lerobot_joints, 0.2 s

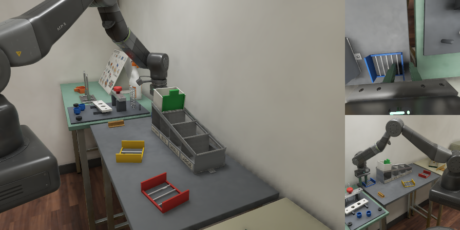R joints -21 71 54 0 55 39, 700 179 25, 0 0 -100, 30 95 0, 36. Torso joints 463. Base. Camera 44 -622 381, 64 69 -34, 74 -67 1
{"j1.pos": -21.3, "j2.pos": 70.8, "j3.pos": 53.6, "j4.pos": -0.2, "j5.pos": 55.4, "j6.pos": 38.9, "grip.pos": 32, "t1.pos": 463.4, "forward.pos": 0.0, "left.pos": 0.0, "turn_left.pos": 0.0}

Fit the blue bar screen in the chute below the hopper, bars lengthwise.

{"j1.pos": -21.3, "j2.pos": 70.8, "j3.pos": 53.6, "j4.pos": -0.3, "j5.pos": 55.5, "j6.pos": 38.9, "grip.pos": 0, "t1.pos": 463.4, "forward.pos": -0.1, "left.pos": -0.1, "turn_left.pos": 0.0}
